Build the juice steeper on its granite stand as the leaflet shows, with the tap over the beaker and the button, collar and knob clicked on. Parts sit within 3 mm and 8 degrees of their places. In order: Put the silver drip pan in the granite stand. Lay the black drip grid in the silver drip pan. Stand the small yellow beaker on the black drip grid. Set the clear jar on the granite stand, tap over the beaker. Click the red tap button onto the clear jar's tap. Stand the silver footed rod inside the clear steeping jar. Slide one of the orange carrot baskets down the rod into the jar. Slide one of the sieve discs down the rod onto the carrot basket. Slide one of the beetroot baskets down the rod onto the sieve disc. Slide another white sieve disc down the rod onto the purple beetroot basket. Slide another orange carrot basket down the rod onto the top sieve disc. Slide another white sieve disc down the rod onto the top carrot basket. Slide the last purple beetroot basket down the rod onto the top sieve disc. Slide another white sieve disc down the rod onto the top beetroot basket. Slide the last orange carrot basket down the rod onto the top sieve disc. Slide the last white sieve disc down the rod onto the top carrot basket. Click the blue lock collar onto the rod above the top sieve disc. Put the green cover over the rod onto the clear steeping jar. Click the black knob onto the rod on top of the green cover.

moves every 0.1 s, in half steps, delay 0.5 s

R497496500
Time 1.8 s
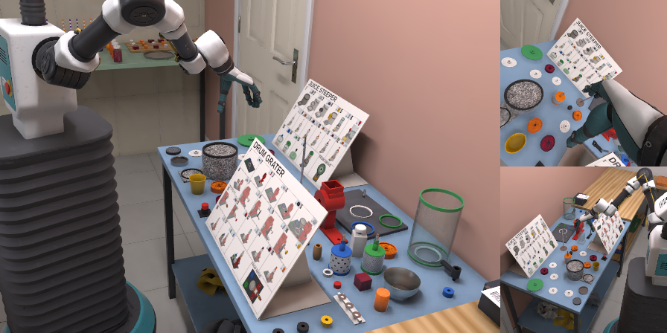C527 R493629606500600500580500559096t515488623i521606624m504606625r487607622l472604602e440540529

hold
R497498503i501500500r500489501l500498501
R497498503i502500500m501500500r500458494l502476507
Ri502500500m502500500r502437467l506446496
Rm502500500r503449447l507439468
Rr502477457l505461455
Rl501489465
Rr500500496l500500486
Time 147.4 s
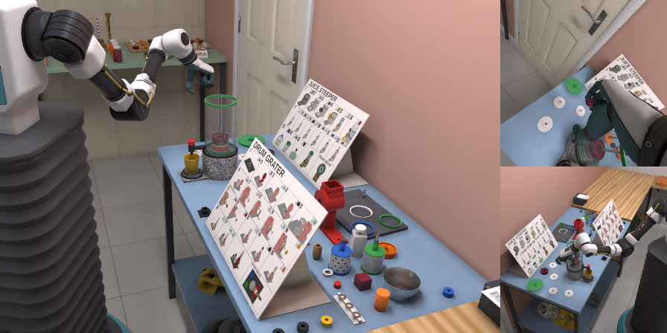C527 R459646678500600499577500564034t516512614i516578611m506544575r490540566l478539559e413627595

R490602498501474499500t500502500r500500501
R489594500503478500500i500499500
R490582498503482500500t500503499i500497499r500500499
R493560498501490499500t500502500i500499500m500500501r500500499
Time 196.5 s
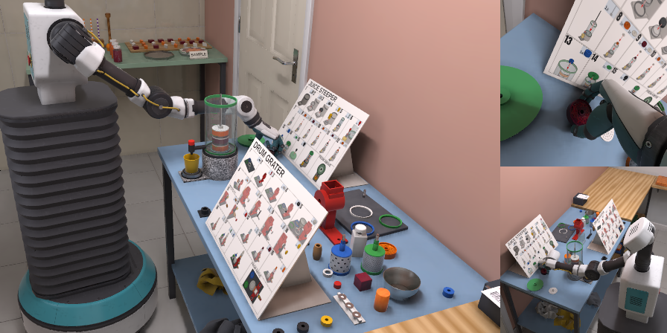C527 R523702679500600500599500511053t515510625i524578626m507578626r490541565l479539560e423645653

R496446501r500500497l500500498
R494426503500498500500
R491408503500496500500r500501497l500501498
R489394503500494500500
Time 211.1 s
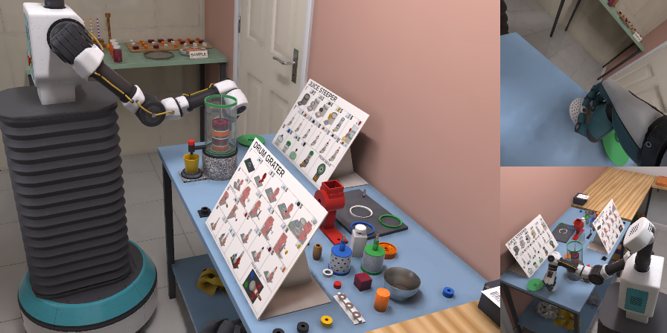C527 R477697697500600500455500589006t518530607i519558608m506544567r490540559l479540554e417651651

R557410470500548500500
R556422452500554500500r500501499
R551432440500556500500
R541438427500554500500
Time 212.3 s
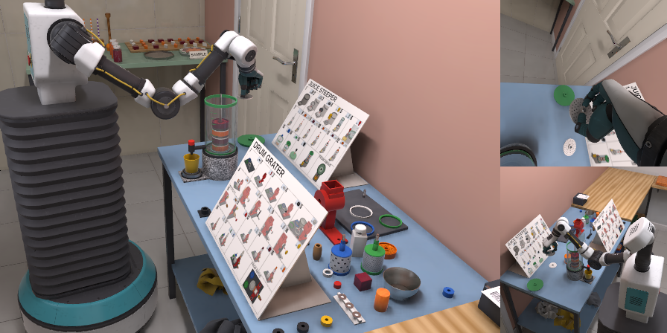C527 R501645675500600500530500595006t518530607i519558608m506545563r490542556l478541551e432640637

R443444444500480500500
R451468461500480503500
R465490478500484503500
R480500491501490501500
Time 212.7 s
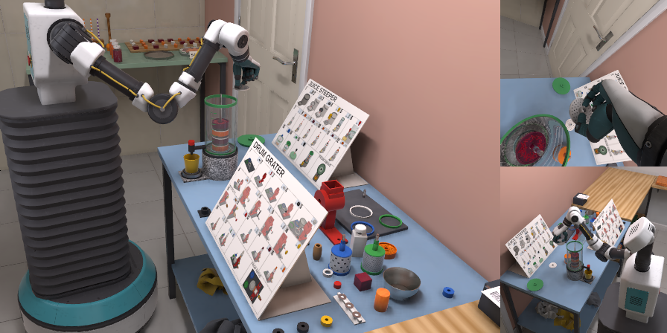C527 R496630656500600500539500592006t518530607i519558608m506545563r490542556l478541551e434637618

hold
hold
hold
R487512498
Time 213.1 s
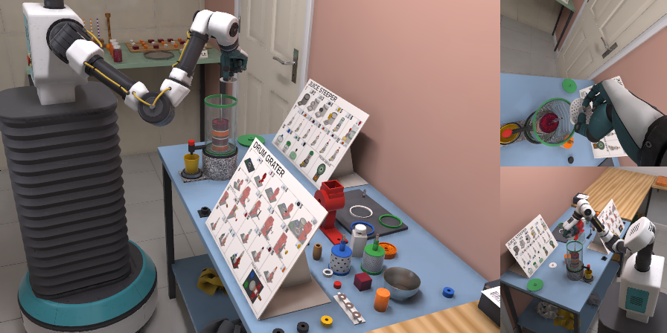C527 R486622645500600500527500596006t518530607i519558608m506545563r490542556l478541551e433630598

R476528492
R475540491
R483542494
R492536500
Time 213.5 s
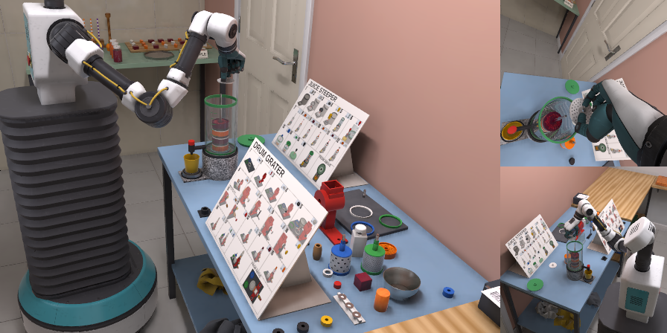C527 R484622644500600500524500597006t518530607i519558608m506545563r490542556l478541551e432629593

R496530501
R499532501
R499536501
R497538503
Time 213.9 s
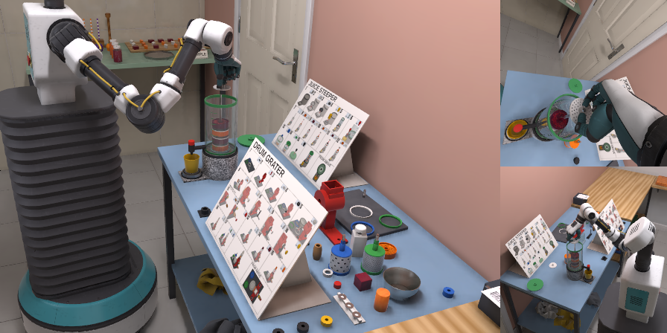C527 R481629643500600500524500597006t518530607i519558608m506545563r490542556l478541551e427630586

R496534501t501501499r500501500
R499520501t500501500i500498500r500501500
R499506501t500499500i500501500r500499500
Rt500497500i500503500r500499500
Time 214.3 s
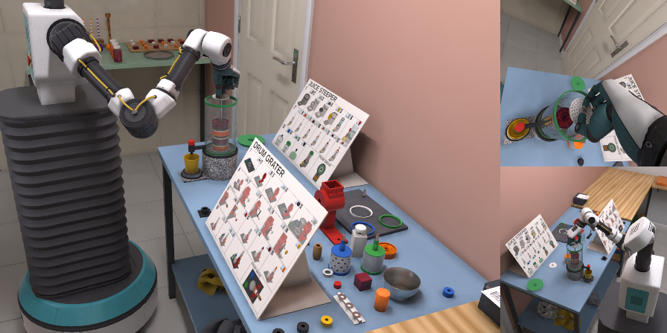C527 R480637643500600500524500597006t518530607i519558608m506545563r490542556l478541551e423632582

Rt500494501i500505499
Rt499496501
Rt499500500i499505500m500499503r500499502l500499501
Rt500503499m500498507r500499504l501497503
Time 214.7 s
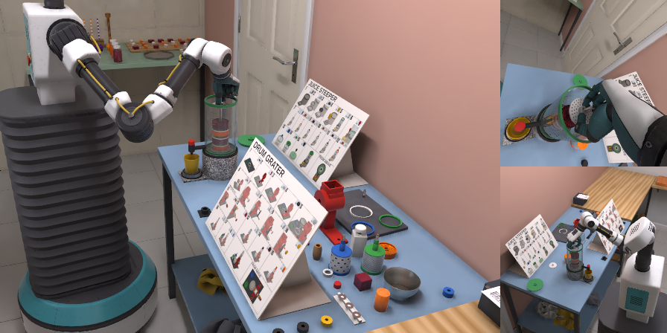C527 R480643643500600500524500597007t518530607i518558609m506545563r490543556l478541551e420635581

Rm500498508l501498505
Rm500499507r500499506l501499503
R499494501m500501505l500500502
R497482500m500501503r500500504l500500502
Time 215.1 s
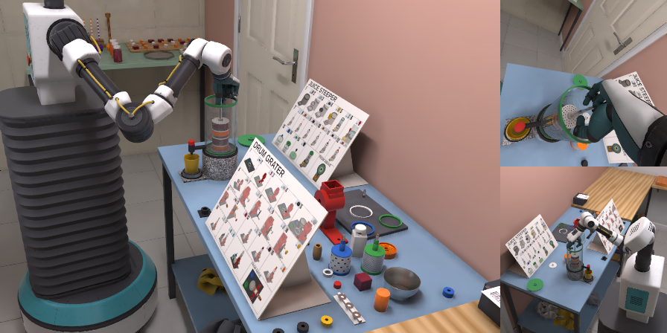C527 R480643643500600500524500597014t517525608i518563608m506545563r490542556l478541551e420635581

R496466501r500500502
R497450503m500500501r500500502l500500502
R497442503
R499448501l500500502
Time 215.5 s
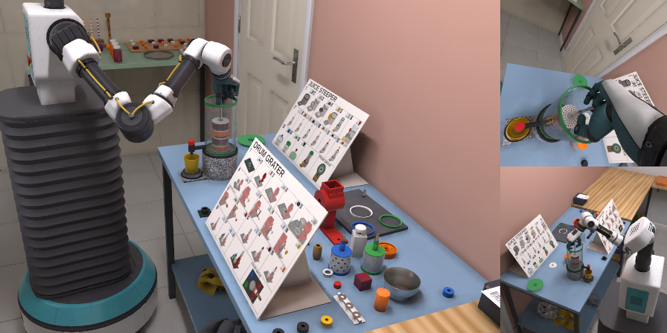C527 R480643643500600500524500597012t517528607i518566608m506543572r491540562l479539556e420635581

R497460500
R499478501
hold
hold
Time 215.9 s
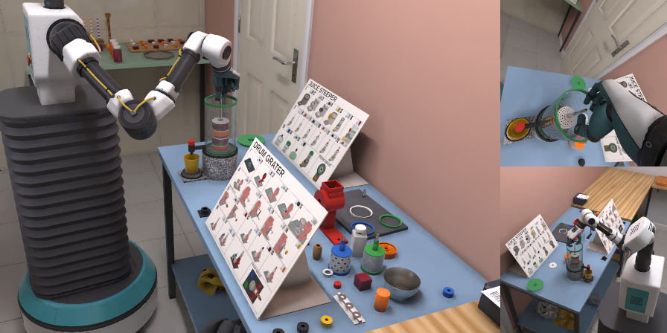C527 R480636643500600500524500597012t517528607i518566608m506544574r491540565l478539558e422633582

R496496501
hold
hold
Rt500497504i499504506m500500504
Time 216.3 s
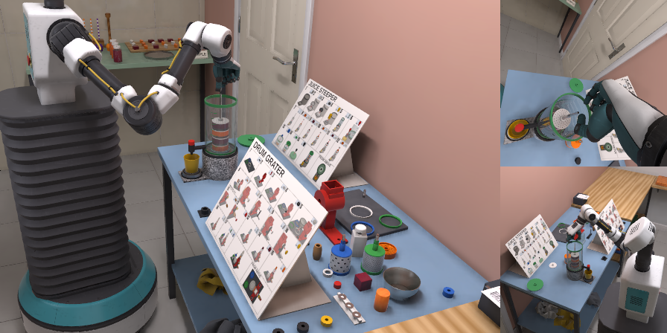C527 R480630643500600500524500597012t518528607i518566608m506544574r491540566l478539559e425630584

Rt500487513i500516515m499504522
Rt501474517i501530516m498526543
Rt499467511i504533508m499552544
Rt499473504i505519502m501556527
Rt497485499i505508499m502536507
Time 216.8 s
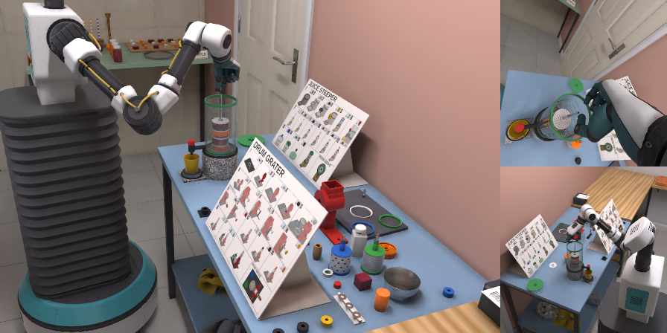C527 R480629643500600500524500597012t518528607i518566608m506544574r491540566l478539559e425630584

Rt498494499i504503500m501517500
hold
hold
R507486487500504500500t500505501i500493501m500494500
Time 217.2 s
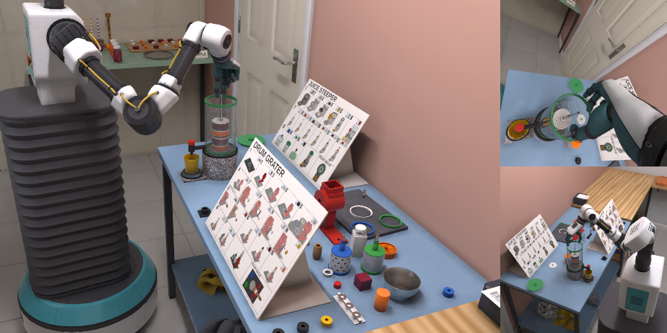C527 R480630643500600500524500597064t518503624i518596625m504567618r491540566l478539559e425630584

R520478469500510500500t500512501i500484501m500488500
R536476443499518499500t500514501m500488500
R550484422499524499500t500512500i500495500m500489500
R557488409500526500500t500505500i500497500m500495500
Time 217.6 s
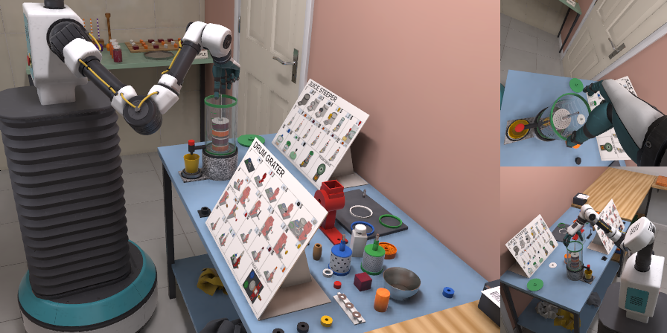C527 R480630643500600500524500597096t515488623i524605625m506605625r491540566l478539559e425630584

R560490401500528500500t500501500i500499500m501500500
R554488398499528499500t500505500i500495500m500499500r500500499l501500499
R547484396499530499500t500501500i499500500m501500500r499500500l501500500
R539480399499532499500t500505500i500498500m500497500
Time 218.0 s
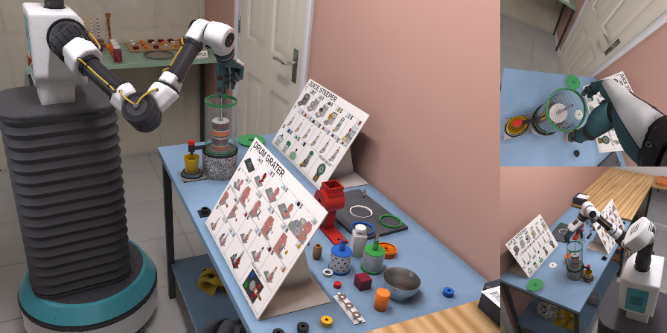C527 R485627636500600500531500595079t515499624i524591625m506595625r491540566l478539559e425626580

R530478407499532499500t500499500i500501500r500500501
R518482430499526499500
R511486451500518500500
R503492477500510500500
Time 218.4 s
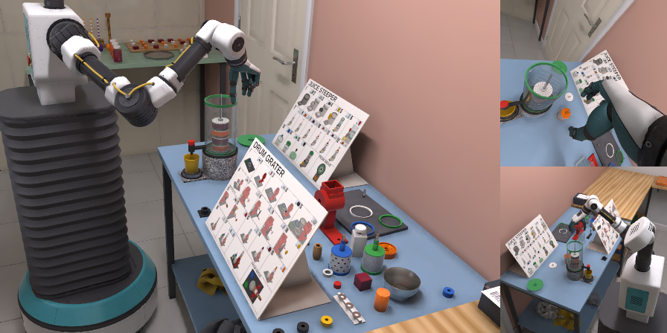C527 R497625616500600500548500588070t515504624i524589625m506591625r491540566l479539559e423618572

hold
hold
hold
hold
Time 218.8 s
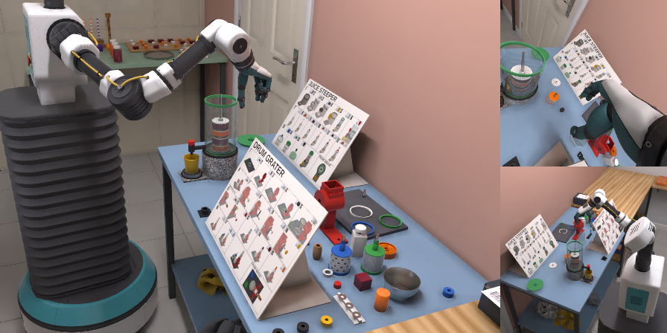C527 R504622597500600500566500575067t515506624i524588625m506589625r490540566l479539559e421611567

B499499501
B498498502
B497496503
B497495503
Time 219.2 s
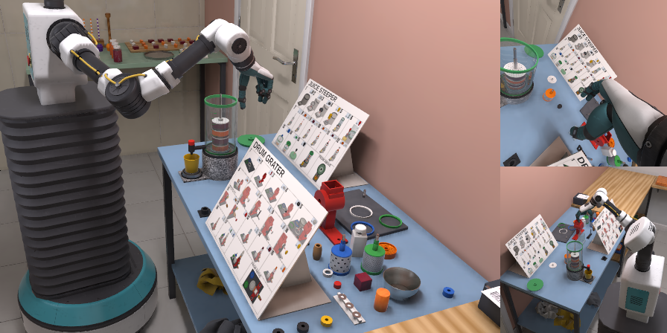C527 R505621594500600500569500572068t515506624i524588625m506588625r490540566l479539559e420610566

B495494505
B494492506
B492490508
B492489508
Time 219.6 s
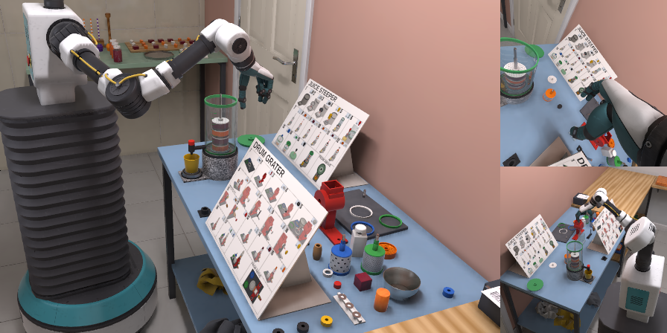C527 R505621594500600500569500572068t515506624i524588625m506588625r490540566l479539559e420610566

B491488510
B490486511
B488484512
R497496500 B487483512
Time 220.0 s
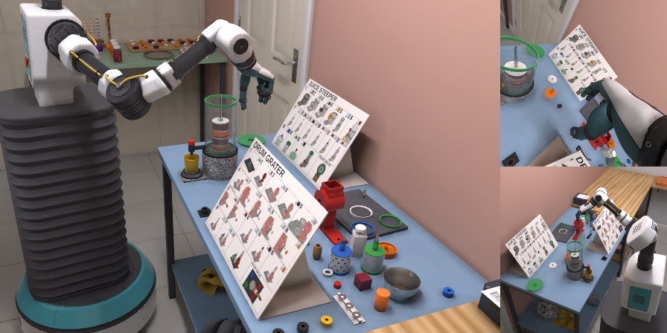C527 R506621593500600500568500573068t515506624i524588625m506588625r490540566l479539559e421610564

B486482514
B485481515
B484479516
B484478517
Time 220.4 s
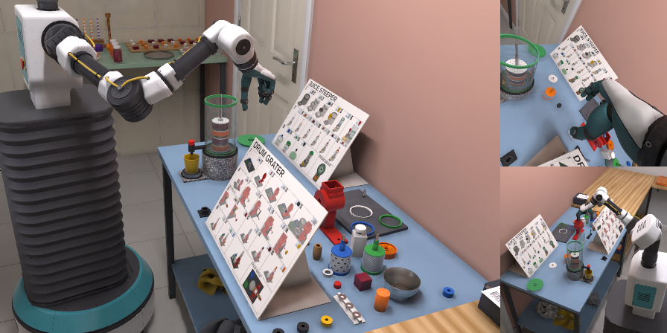C527 R507621591500600500566500575068t515506624i524588625m506588625r490540566l479539559e423610560

B483476518
B482476518
B480474520
B480473521
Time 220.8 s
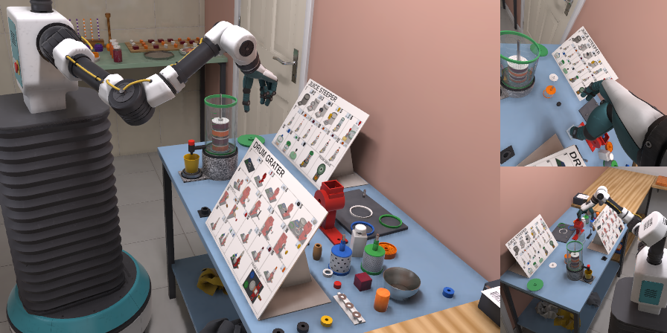C527 R508621588500600500563500578068t515506624i524588625m506588625r490540566l479539559e425610554

B480472521
B479471522
B478470523
B477469524
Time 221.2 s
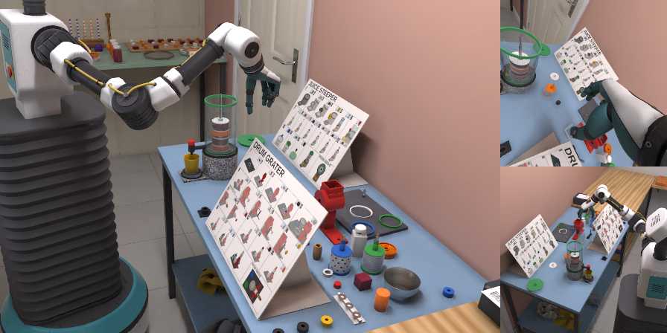C527 R510622585500600500558500581068t515506624i524588625m506588625r490540566l479539559e428610547

B476468524
B475467525
B475466526
B475466526
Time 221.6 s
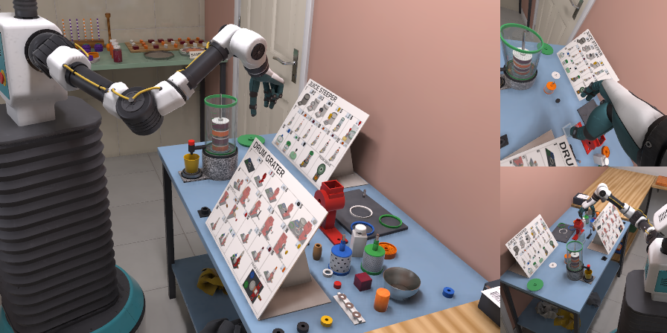C527 R512621581500600500553500585068t515506624i524588625m506588625r490540566l479539559e433610538

B474465527
B474464528
B473463528
B473463528
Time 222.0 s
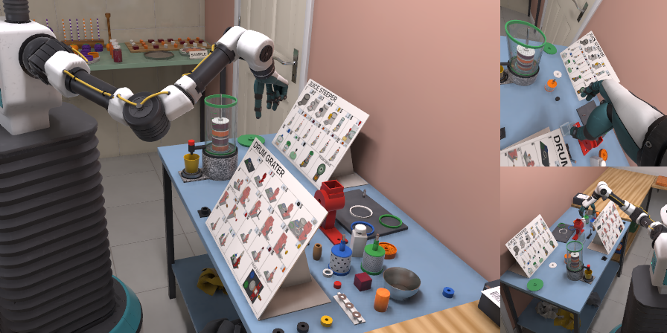C527 R514621577500600500547500588068t515506624i524588625m506588625r490540566l479539559e439610529

B473463528
B473462529
B472462529
B471461530
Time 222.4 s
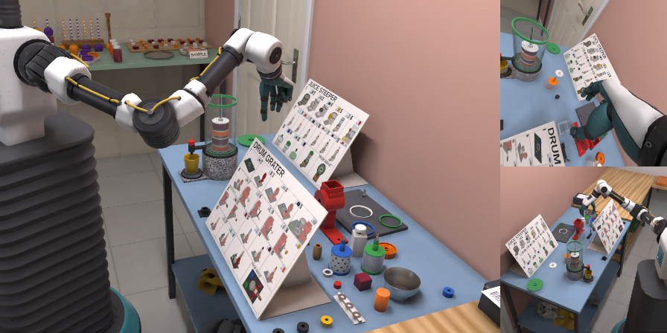C527 R518621573500600500540500592068t515506624i524588625m506588625r490540566l479539559e447610519

B471461529
B472461529
B472461530
B471461530
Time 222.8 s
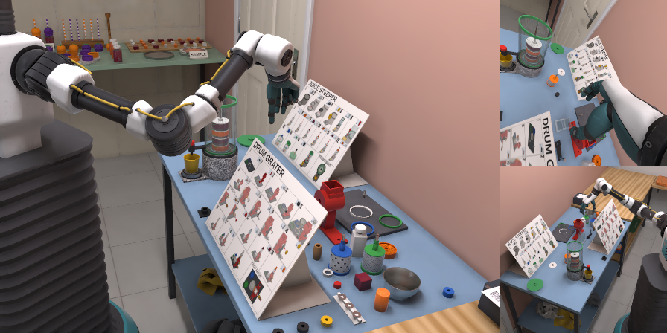C527 R522621569500600500532500595068t515506624i524588625m506588625r490540566l479539559e455610509

B471460530
B471461530
B472461530
B471461530
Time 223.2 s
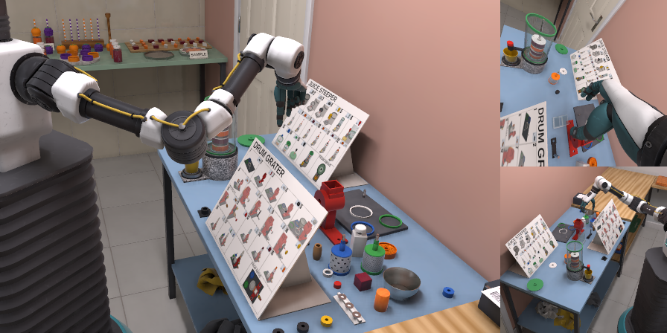C527 R526621565500600500524500597068t515506624i524588625m506588625r490540566l479539559e465610500

B472461529
B472461529
B473462529
B472462529
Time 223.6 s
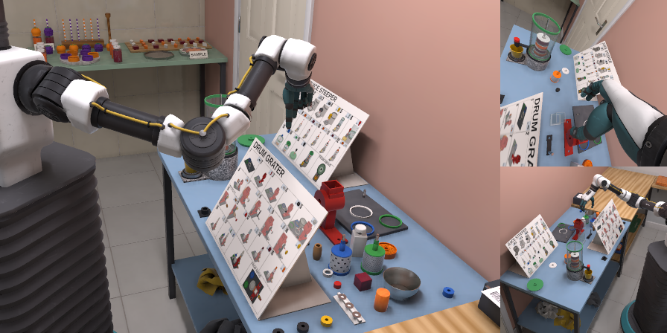C527 R531621561500600500515500599068t515506624i524588625m506588625r490540566l479539559e476610491

B473463528
B473463528
B473464528
B473464527
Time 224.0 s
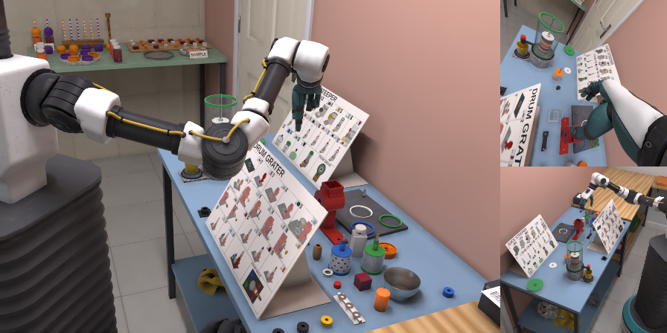C527 R536621558500600500507500600068t515506624i524588625m506588625r490540566l479539559e487610483

B474465527
B475465526
B476467526
B476467525
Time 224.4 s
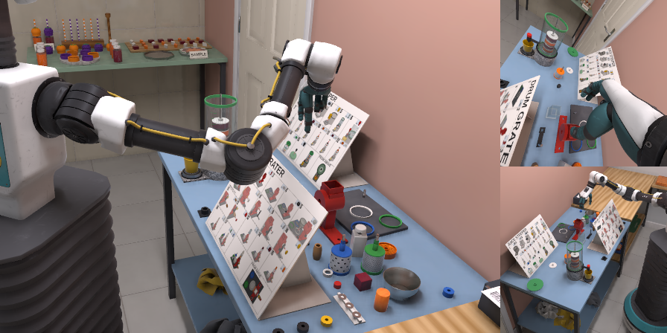C527 R541621556500600500498500600068t515506624i524588625m506588625r490540566l479539559e499610477

B477468524
B477469523
B478470523
B479472522
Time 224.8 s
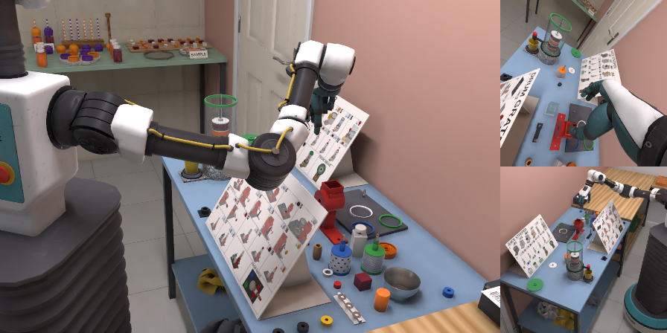C527 R546621554500600500491500600068t515506624i524588625m506588625r490540566l479539559e510610472

B479472521
B480473521
B481475520
B482476519
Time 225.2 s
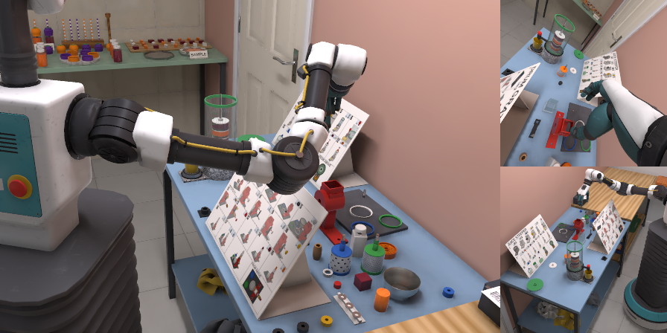C527 R551621552500600500484500599068t515506624i524588625m506588625r490540566l479539559e521610468

B482477518
B484478516
B485479516
B486481515
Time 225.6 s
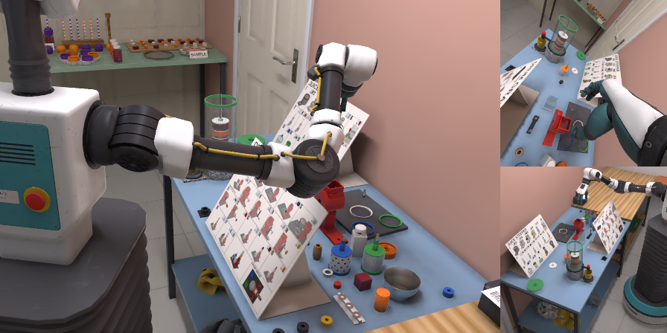C527 R555621551500600500477500597068t515506624i524588625m506588625r490540566l479539559e530610465

B486482514
B487484512
B489485511
B490486510
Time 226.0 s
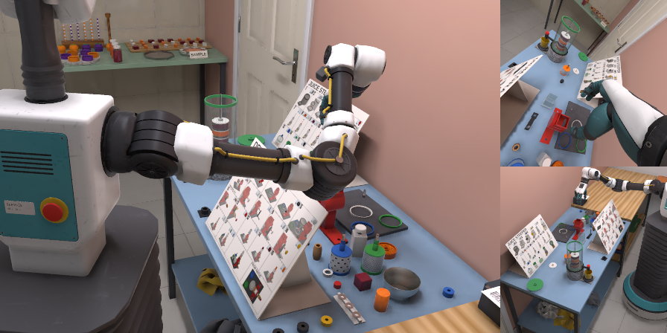C527 R558621551500600500473500596068t515506624i524588625m506588625r490540566l479539559e538610463

B491487510
B492489509
B493491507
B494493506
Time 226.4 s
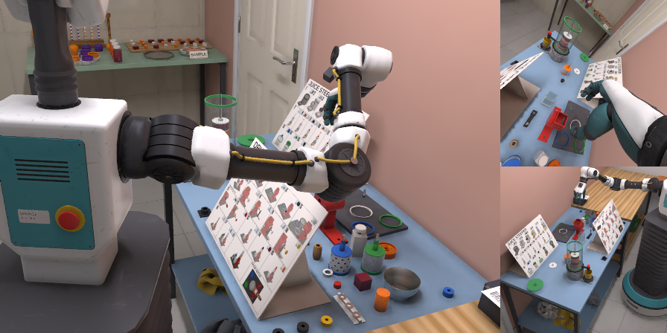C527 R561621550500600500469500595068t515506624i524588625m506588625r490540566l479539559e544610462

B495494505
B496495504
hold
B499498501
